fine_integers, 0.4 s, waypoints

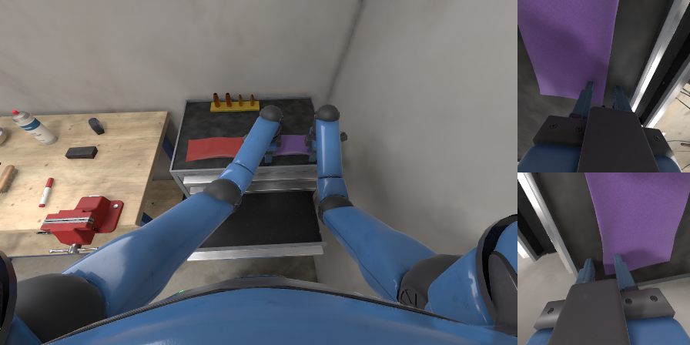R 625 -256 974, 5 0 -100, 100 -2 5, 38. L 628 -67 973, 5 0 -100, -100 1 -5, 38. Base. Camera 101 -3 1657, 54 -3 -84, -5 -100 0
62540,-25560,97352,22145,21717,550,3826,62751,-6750,97340,-21786,22112,-461,3807,0,0,0

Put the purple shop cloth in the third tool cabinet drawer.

62749,-25583,97124,22095,21748,573,1305,62969,-6759,97110,-21796,22095,-497,1307,-54,-3,-1
